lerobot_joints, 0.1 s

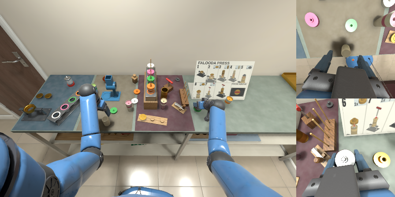R joints 9 27 64 19 -55 -29, 731 -255 79, 62 17 -77, 26 -97 -1, 54. L joints 22 19 96 4 -110 -24, 523 374 128, 8 -4 -100, -6 -100 3, 80. Torso joints 775. Base. Camera 108 12 844, 62 10 -77, 16 -99 0
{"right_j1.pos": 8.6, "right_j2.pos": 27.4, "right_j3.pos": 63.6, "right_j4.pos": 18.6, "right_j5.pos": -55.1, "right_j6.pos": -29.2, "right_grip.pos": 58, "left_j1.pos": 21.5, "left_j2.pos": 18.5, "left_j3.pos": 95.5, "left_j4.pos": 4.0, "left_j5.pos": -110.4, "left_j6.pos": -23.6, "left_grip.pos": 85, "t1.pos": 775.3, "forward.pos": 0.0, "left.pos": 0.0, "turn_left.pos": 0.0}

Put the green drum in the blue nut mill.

{"right_j1.pos": 8.6, "right_j2.pos": 24.5, "right_j3.pos": 74.8, "right_j4.pos": 19.5, "right_j5.pos": -66.8, "right_j6.pos": -24.2, "right_grip.pos": 47, "left_j1.pos": 20.1, "left_j2.pos": 14.1, "left_j3.pos": 100.4, "left_j4.pos": 11.1, "left_j5.pos": -104.9, "left_j6.pos": -26.5, "left_grip.pos": 85, "t1.pos": 775.3, "forward.pos": 0.0, "left.pos": 0.0, "turn_left.pos": 0.0}
